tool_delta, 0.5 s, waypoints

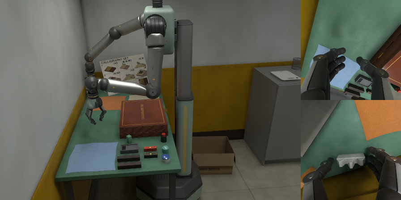R -517 833 1972, 0 100 -1, -23 -1 -97, 88, tips 0 -54 145, 23 52 147, 0 52 147, -23 52 147. L -348 733 1316, 0 100 0, 87 0 49, 27, tips 0 23 145, 23 -22 147, 0 -21 146, -23 -22 147. Base. Camera 858, -2 42 91, 100 4 0

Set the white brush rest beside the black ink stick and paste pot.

R500500501500500499477t500512500i500488500m500488500r500488500 L500501499500500500501t500500500i500500500m500501500r500501500 B500500500
